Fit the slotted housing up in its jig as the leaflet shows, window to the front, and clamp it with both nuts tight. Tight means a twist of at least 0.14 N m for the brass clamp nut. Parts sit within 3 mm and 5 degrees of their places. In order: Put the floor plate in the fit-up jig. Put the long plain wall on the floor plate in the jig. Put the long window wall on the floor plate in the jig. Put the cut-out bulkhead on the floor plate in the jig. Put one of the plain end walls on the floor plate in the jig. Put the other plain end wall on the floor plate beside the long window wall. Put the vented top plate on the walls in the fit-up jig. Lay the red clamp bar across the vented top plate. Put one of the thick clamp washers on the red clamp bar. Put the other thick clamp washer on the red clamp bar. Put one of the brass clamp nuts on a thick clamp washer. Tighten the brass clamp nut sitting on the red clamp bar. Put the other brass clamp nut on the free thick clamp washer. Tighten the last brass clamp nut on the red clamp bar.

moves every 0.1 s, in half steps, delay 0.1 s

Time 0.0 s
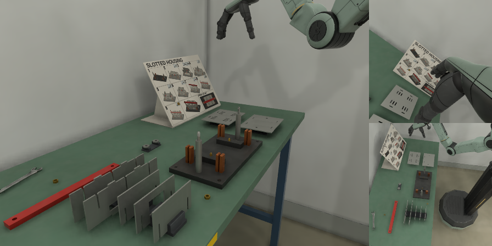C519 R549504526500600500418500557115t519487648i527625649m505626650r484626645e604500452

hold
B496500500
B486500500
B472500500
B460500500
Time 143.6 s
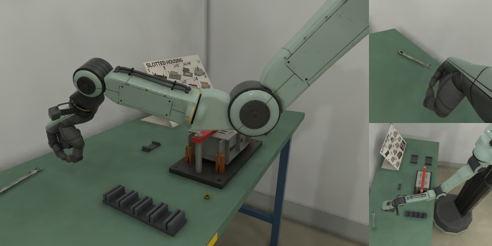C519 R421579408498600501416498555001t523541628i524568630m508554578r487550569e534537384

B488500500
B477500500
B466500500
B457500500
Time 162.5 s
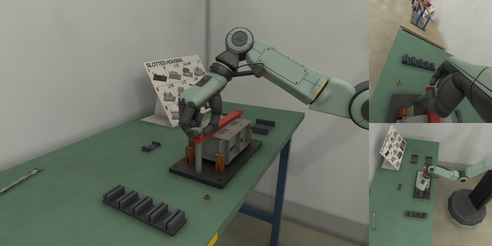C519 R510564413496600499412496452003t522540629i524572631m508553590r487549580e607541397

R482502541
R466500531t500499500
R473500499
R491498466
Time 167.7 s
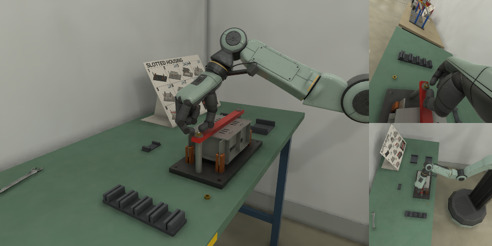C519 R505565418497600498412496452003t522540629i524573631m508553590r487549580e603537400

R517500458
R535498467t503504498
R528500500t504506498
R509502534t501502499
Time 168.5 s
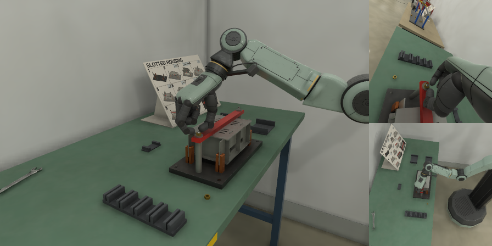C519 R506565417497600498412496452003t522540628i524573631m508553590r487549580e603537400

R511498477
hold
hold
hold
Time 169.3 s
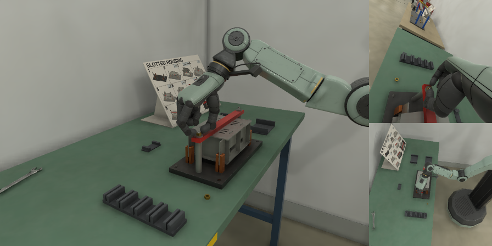C519 R507564415497600499410496457004t522540628i524573631m508553590r487549580e606540398

R501502501500544500500t500499500
R500500500500544500500
R500500500500544500500
R500500500500542500500
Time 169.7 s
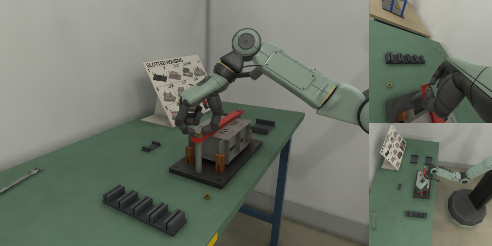C519 R508565416496600499400496494006t522538628i524575631m508553590r487549580e610544392

R500500500501526501500
hold
hold
hold
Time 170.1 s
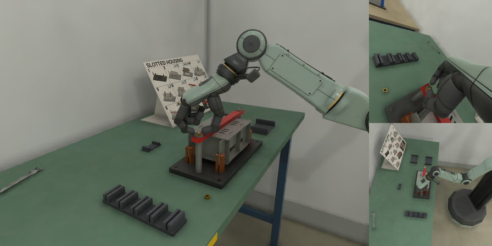C519 R508565416496600500400496501006t522538628i524575631m508553590r487549580e612545390

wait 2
R501500501501502499500t500504500i500496500
R500502503t500505500i501495500
R499502501499502499500i501495500
Rt500498500i501495500
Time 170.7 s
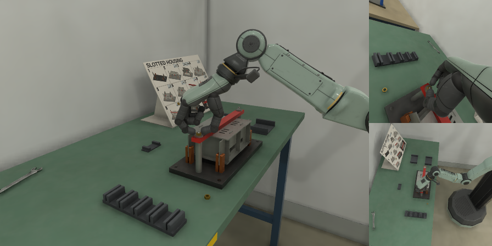C519 R508565416497600501400497502001t522541629i524571631m508553590r487549580e612545390

Ri500495500
Rt500503499i500496498m500500499
Rm500500498r500500498
Rt501505499i501497498m500500497
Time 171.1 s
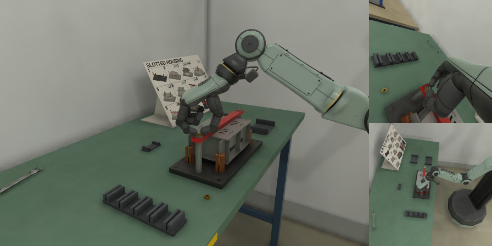C519 R508565416497600500400497503000t522541629i524568631m508553589r487549579e611545390

Rr500500498
Rr500500498
Rt500504498m500500499
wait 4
R500500500500502500500
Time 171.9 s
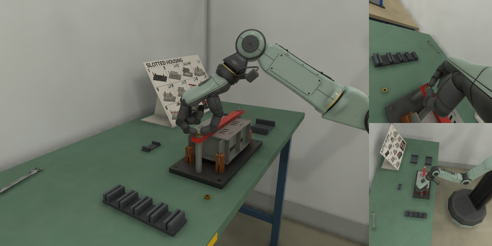C519 R508565416497600500400497503000t522541628i525568631m508553586r487549576e611545390

R500500500500508500500t500505498i500495497m500500499
R500502500501516501500
R501502501500520500500t501506498i501494497m500500498r500501499
R501502501500520500500
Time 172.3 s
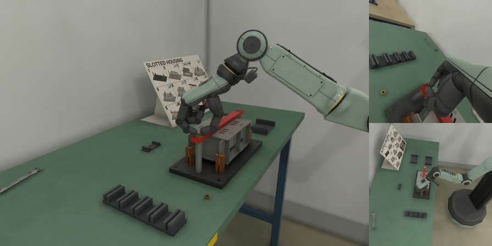C519 R508565416496600500401496513000t522542628i524568631m508553585r487549576e612546389

R500502500500518500500t501507497i501492496r500500499
R501502499500518500500
R501502499501520499500t502509496i502491496m500500499r500500499
R500502500501520499500
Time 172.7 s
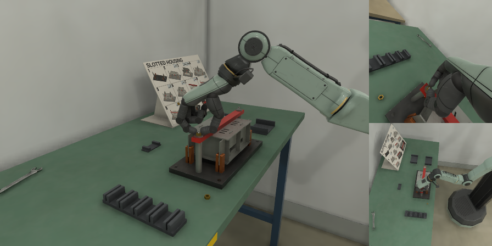C519 R508565416497600501404497527000t521542628i524568631m508553584r487549575e613547386

R500502500500520500500
R501502499500520500500t502511495i501490494m500500499r500500499
R501502499500520500500
R501502499500520500500t503512495i502489494r500500499
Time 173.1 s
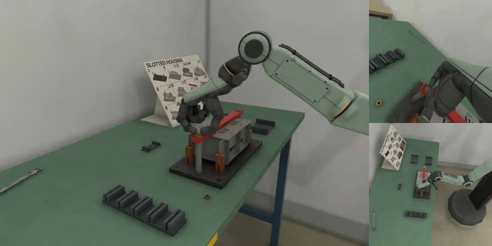C519 R508565416497600502410496543000t521542629i524568631m509553583r487549574e613547384

R503502500500520500500
R503502500500518500500t503513494i502488493m500500499r500501499
Rt503513493i503487492
R500502500501504499500
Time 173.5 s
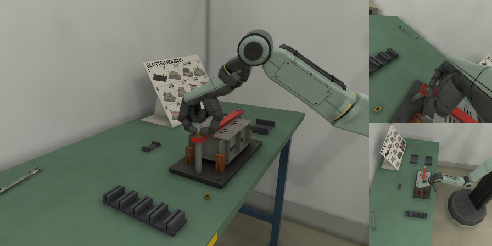C519 R508565416497600502415496552000t521542629i524568631m509553582r487550573e612547383

Rt503514493i503486492m500500499r500500499
Rt502515492i501485491
R500502497500502500500
R500502497500512500500t502516491m500500499r500500499
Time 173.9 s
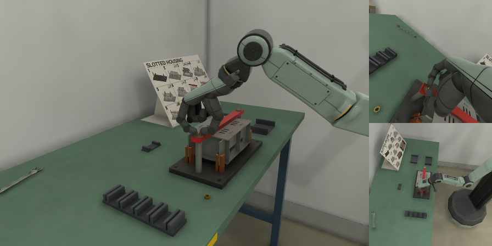C519 R508565416497600502416496554000t521542629i535565630m509553581r487550572e612547383

R501502499500524500500t504517491
R500502500500528500500t505518490i493487491m500500499
R500502500500530500500
R501502501500530500500t507518490i495484490m500500499r500500499
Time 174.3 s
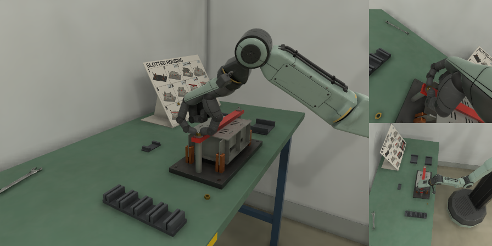C519 R508565416497600503427496569000t519543629i529567631m509553580r487550571e610546380

R503502503499530499500
R504502501499530499500t508519489i501481488m500501499r500501499
R504504501501528499500t508520488i502481487
R504504501501518499500
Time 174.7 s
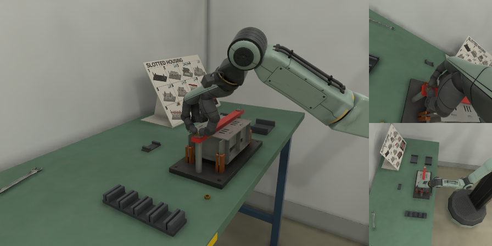C519 R508565416498600503445496583000t520542629i525568632m509554579r487551570e607545378

Rt508521487i504480486m500500499r500500499
hold
Rt509522487i505479486m500500499
R506502503499504499500
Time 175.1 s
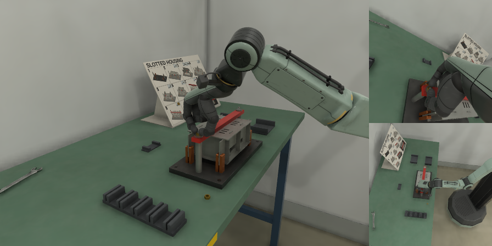C519 R509565416498600503446496584000t521542629i524568632m509554578r487551569e607544378

R503502500499514499500t507523486i505478485m500500499
R501504499500526500500
R501504499500530500500t506524485i505478484m500500499r500501499
R501504499500532500500
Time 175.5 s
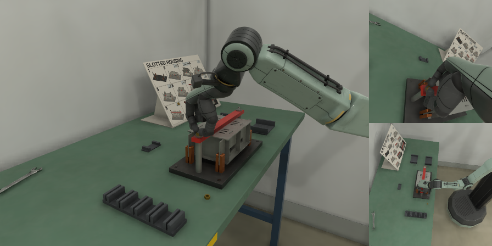C519 R509564416498600503462496592000t522542629i525568632m509554577r487552568e604543377

R501504499500532500500
R501504499499530499500
R499504499500530497500
R499504499500528497500
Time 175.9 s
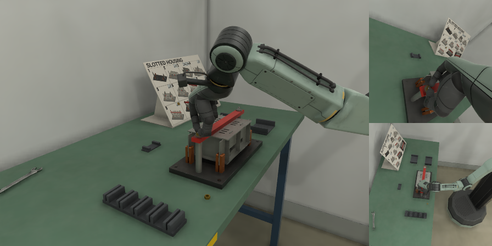C519 R510564416499600503481496598000t521542629i525568631m509554576r487552568e599540376

R497504497500518500500
hold
hold
R500500500500500500500
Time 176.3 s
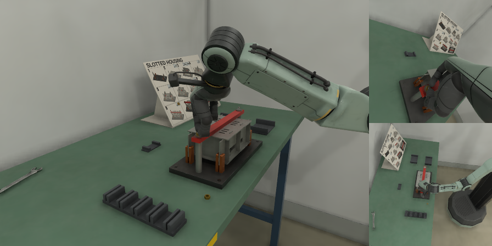C519 R510564416499600504489496599000t521542629i525568631m509554576r487552568e598538376

Rt508525484i505478485m500500499
R497502500
hold
Rt506522487i504481488
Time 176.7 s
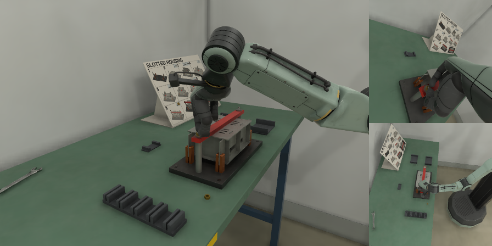C519 R510564416499600504489496599000t522542629i524568631m509554576r487552568e598539376

R496502499t503510495i502492496
R496504499499500499500t500499500i500499500
Ri500501500
Rt500499500
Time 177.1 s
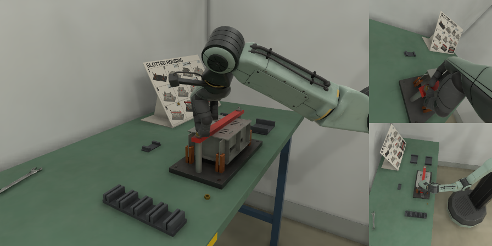C519 R510564416500600503489497599001t522541629i525568631m509554576r487552568e598538376

Rt500498500i500502500
Rt500497500i499503500
Rt500494500i498507500m500499503r500499502
Rt501496499i499508499m500499507r500498506
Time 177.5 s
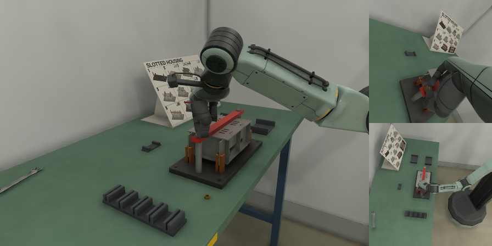C519 R509565416500600503489497599006t521538629i524572631m509553576r487552568e597538376

Rt501499499i500504499m499501508r500499506
Ri500500499m499500507r500499507
R500492500500488500500t500501500m500500506r500499506
R500480500500474500500i500499500m500499505r500498504
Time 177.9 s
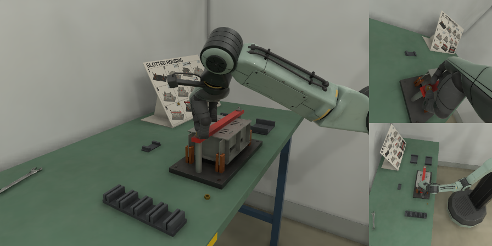C519 R509564415500600503482497598009t522537628i524576630m508553587r487549578e598539376

R500470500500466500500m500500503r500499502
R500466500500464500500
R500468500500466500500m500500501
R500470500500470500500
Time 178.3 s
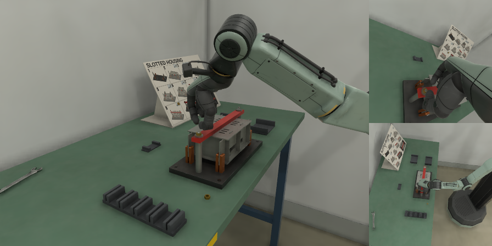C519 R509557415499600503458497590008t522537628i524576630m508552589r487548579e601541377

R501480501500482500500
hold
hold
hold
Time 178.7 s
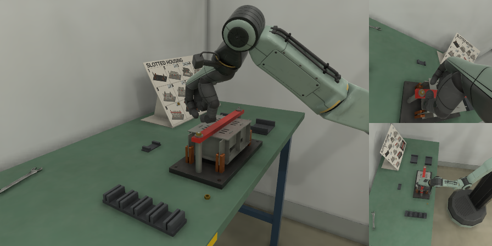C519 R509555416499600503453497588008t522537628i524576630m508552590r487548579e602541378

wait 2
R500500500
hold
R499502501500498500500
hold
R500500500
R501500499
R507504487500496500500
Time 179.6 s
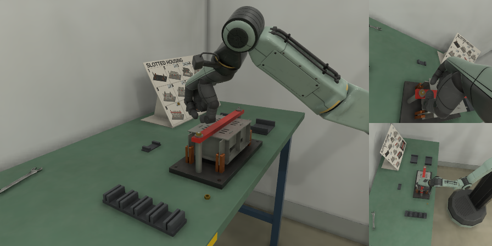C519 R509555416499600503452497588008t522537628i524576630m508552590r487548579e602541378

R517510472500490500500
R527520453500482500500
R534530438500474500500
R532542431499468499500
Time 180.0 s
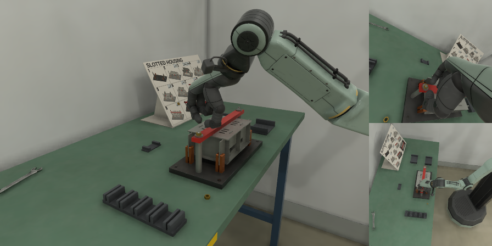C519 R514559406498600503441496581008t522537628i524576630m508552590r487548579e610547375

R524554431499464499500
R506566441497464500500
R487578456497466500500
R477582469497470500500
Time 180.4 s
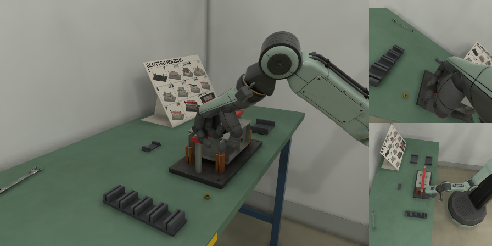C519 R517571394498600502424497565008t522537628i524576630m508552590r487548579e621552372

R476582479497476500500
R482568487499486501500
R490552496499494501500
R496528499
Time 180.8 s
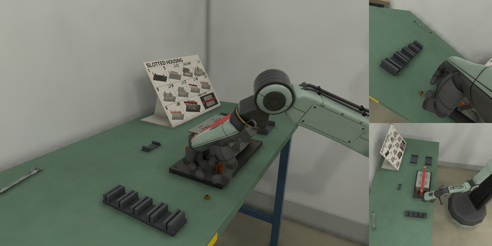C519 R512587390499600501415499552008t522537628i524576630m508552590r487548579e624553372

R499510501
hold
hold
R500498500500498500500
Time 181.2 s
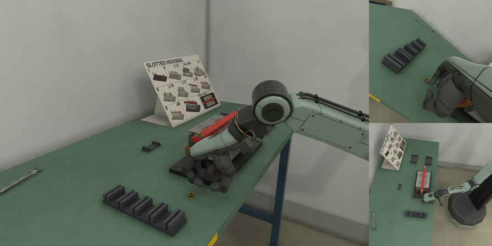C519 R512590390499600501415498552008t522537628i524576630m508552590r487548579e624553372

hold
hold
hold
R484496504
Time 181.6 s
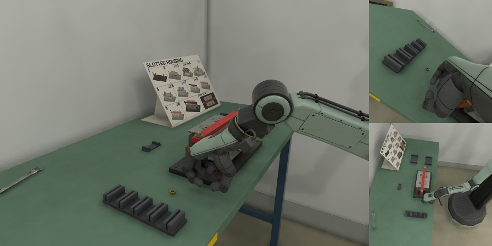C519 R512589390499600501414498551008t522537628i524576630m508552590r487548579e624553372

R467492507500498500500
R448486513500496500500
R435484517500494500500
R431486518500494500500
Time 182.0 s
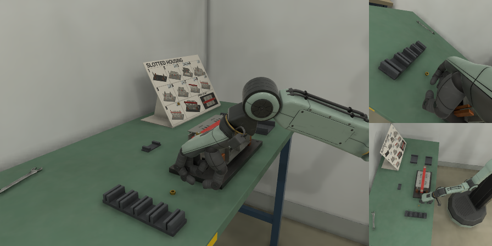C519 R502587392499600501413499549008t522537628i524576630m508552590r487548579e614549374

R434496516501494501500
R452510511501494501500
R476522507
R493518501
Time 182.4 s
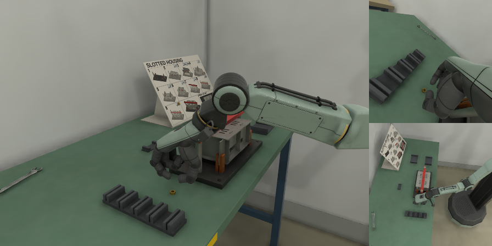C519 R491589395500600501411499545008t522537628i524576630m508552590r487548579e605544376

hold
R500500500
hold
R500502500
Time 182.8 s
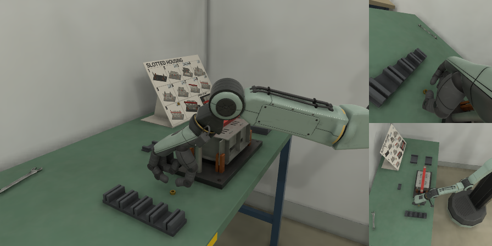C519 R491589395499600501411498545008t522537628i524576630m508552590r487548579e605544376

R500514500499498501500
R500524500
R500526500
R500522500
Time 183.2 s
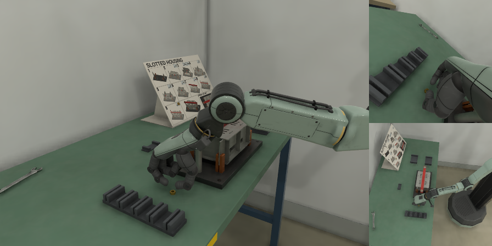C519 R491594395498600500411498545008t522537628i524576630m508552590r487548579e606544376

R500520500
R500516500
hold
hold
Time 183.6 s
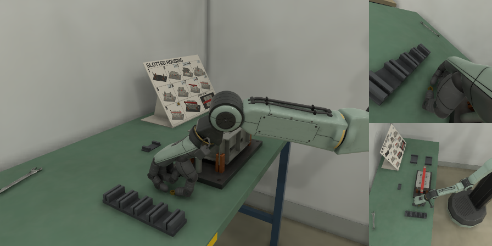C519 R491597395498600500411498545008t522537628i524576630m508552590r487548579e606544376

hold
Rt500503500i500497500
Rt500504500i501495500
hold
Rt500502500i501495500
